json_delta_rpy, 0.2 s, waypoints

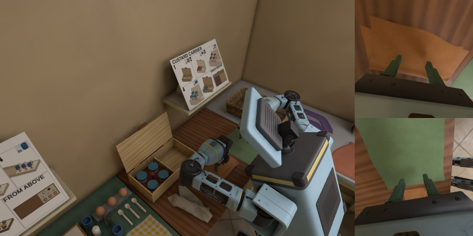R 385 -229 104, 0 1 -100, -100 0 0, 47. L 409 11 34, 1 0 -100, -2 -100 0, 63. Base. Camera 38 812 1141, 51 -57 -65, -74 -67 0

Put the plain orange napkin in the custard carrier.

{"right": {"position": {"x": 1.8, "y": -5.0, "z": 1.0}, "rotation": {"roll": -0.1, "pitch": 0.0, "yaw": 0.0}}, "left": {"position": {"x": 1.3, "y": -1.5, "z": -11.0}, "rotation": {"roll": -0.1, "pitch": -0.1, "yaw": 1.2}}, "base": {"forward": 0.0, "left": 0.1, "turn_left": 0.0}}
